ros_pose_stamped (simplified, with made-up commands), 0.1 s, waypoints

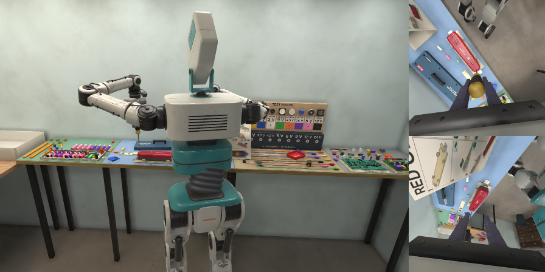R 400 18 242, 0 68 -73, -100 0 0, 44. L 433 296 229, 0 0 -100, -72 69 0, 35. Base. Camera -1049 264 712, 91 -23 -35, -24 -97 2
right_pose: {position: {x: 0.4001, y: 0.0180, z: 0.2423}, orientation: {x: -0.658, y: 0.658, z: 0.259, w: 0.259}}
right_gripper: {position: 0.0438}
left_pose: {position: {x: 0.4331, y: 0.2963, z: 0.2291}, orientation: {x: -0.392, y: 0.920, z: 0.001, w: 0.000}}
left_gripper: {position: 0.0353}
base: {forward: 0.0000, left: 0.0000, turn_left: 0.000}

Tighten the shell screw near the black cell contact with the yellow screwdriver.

right_pose: {position: {x: 0.4001, y: 0.0180, z: 0.2420}, orientation: {x: -0.659, y: 0.659, z: 0.255, w: 0.257}}
left_pose: {position: {x: 0.4310, y: 0.2972, z: 0.2297}, orientation: {x: -0.614, y: 0.789, z: 0.001, w: 0.000}}
left_gripper: {position: 0.0014}
